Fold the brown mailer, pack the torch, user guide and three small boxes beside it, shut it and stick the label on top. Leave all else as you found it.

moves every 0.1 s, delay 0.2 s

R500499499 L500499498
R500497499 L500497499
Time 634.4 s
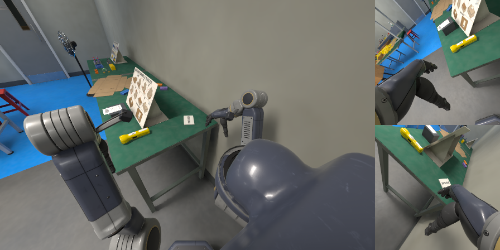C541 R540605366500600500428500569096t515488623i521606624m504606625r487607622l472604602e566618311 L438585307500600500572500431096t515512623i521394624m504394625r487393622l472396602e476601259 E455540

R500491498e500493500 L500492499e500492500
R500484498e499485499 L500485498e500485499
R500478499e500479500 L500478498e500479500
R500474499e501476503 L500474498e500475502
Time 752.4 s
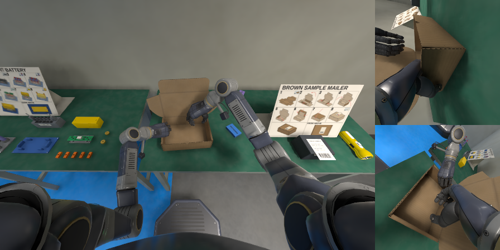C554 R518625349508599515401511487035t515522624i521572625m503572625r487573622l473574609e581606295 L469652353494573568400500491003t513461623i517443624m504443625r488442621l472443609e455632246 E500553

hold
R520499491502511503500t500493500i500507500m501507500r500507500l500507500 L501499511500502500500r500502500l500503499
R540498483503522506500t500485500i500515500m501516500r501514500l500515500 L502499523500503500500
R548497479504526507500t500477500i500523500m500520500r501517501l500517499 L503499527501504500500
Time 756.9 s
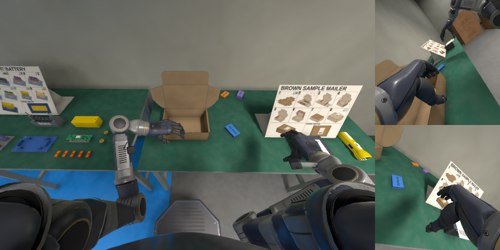C554 R611621313506594534514466593090t514494624i521599625m504599625r488600622l472599605e559632241 L490625324547588509414547483062t515492624i521415625m504415625r487414622l472412609e456631255 E500553

B497466507
B497461509
B497457510
B497453510
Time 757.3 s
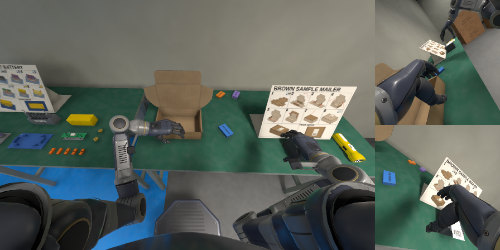C554 R611621313506594534514466593090t514494624i521599625m504599625r488600622l472599605e559632241 L490625324547588509414547483062t515492624i521415625m504415625r487414622l472412609e456631255 E500553

B496449511
B496445512
B496442513
B496439514
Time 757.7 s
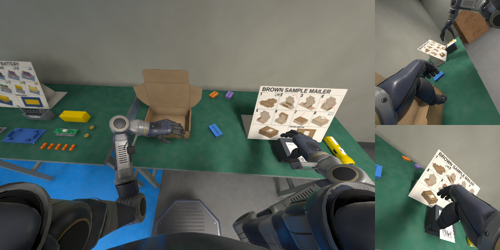C554 R611621313506594534514466593090t514494624i521599625m504599625r488600622l472599605e559632241 L490625324547588509414547483062t515492624i521415625m504415625r487414622l472412609e456631255 E500553

B495436515
B495433515
B495431515
B495430515
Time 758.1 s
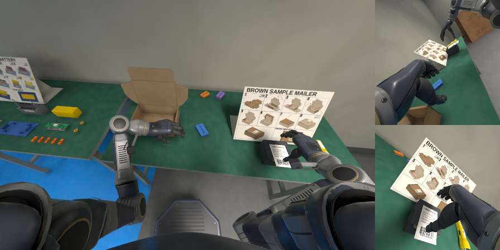C554 R611621313506594534514466593090t514494624i521599625m504599625r488600622l472599605e559632241 L490625324546588509414547483062t515492624i521415625m504415625r487414622l472412609e456631255 E500553

B495429516
B495428516
B495428516
B495428516
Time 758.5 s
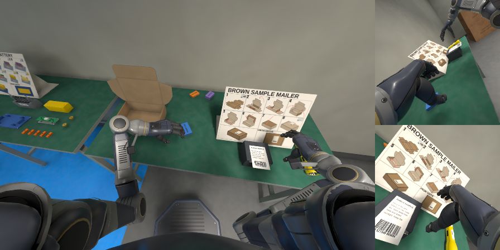C554 R611621313505594534514466593090t514494624i521599625m504599625r488600622l472599605e559632241 L490625324546588509414547483062t515492624i521415625m504415625r487414622l472412609e456631255 E500553

B495429516
B495430516
B495431515
B495432515
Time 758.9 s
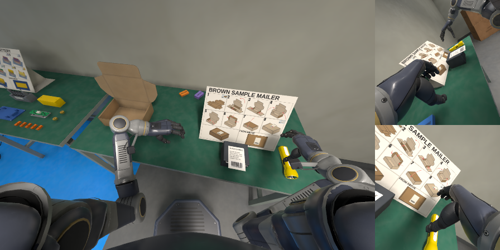C554 R611621313505594534514466593090t514494624i521599625m504599625r488600622l472599605e558632241 L490625324546588509413547483062t515492624i521415625m504415625r487414622l472412609e456631255 E500553

B495434514
B496437514
B496440514
B496443513
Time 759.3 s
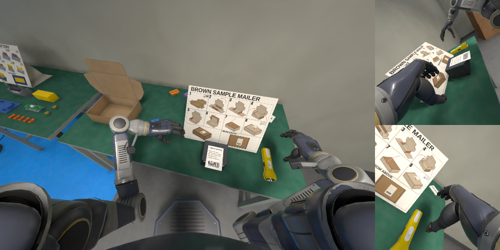C554 R610621313505594534515466593090t514494624i521599625m504599625r488600622l472599605e558632241 L490625324546588509413547483062t515492624i521415625m504415625r487414622l472412609e455631255 E500553

B496446512
B496450511
B496455510
B497459509
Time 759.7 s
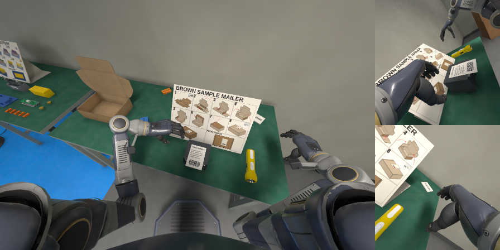C554 R610621313505594534514466593090t514494624i521599625m504599625r488600622l472599605e558632241 L490625324546588509413547483062t515492624i521415625m504415625r487414622l472412609e455631255 E500553

B498464508
B498468507
B498473506
B498479505
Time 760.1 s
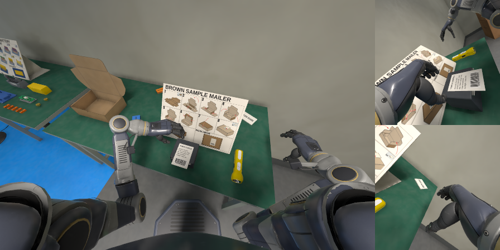C554 R610621313505594534514466593090t514494624i521599625m504599625r488600622l472599605e558632241 L490625324546588509413547483062t515492624i521415625m504415625r487414622l472412609e455631255 E500553

B498484503
B499489502
B500495501
hold
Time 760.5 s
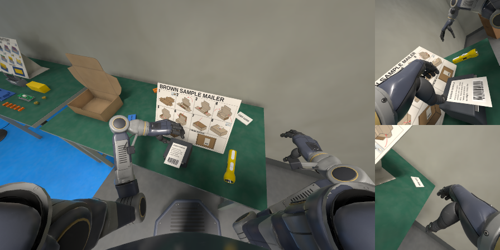C554 R610621313505594534514466593090t514494624i521599625m504599625r488600622l472599605e558632241 L490625324546588509413547483062t515492624i521415625m504415625r487414622l472412609e455631255 E500553

hold
hold
hold
L505500498500501501500
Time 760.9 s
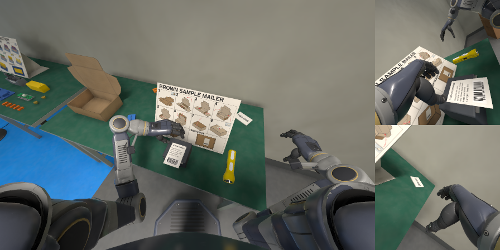C554 R611621313505594534514466593090t514494624i521599625m504599625r488600622l472599605e559632241 L490625324546588509414547483062t515492624i521415625m504415625r487414622l472412609e456631255 E500553

L529501493500505506500t500501500i500499500m500499500r500499500l500499500
L555501488501510511500
L567501485502513513500
L568502485502513513500i500499500
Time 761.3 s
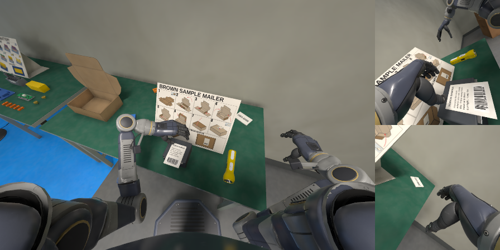C554 R611621313506594534514466593090t514494624i521599625m504599625r488600622l472599605e559632241 L502626321539592505409539490063t514493624i521414625m504414625r487413622l472411609e457630256 E500553

L568502485501513513500
L568502485501513513500
L568502484501513512500
L568503484501513512500
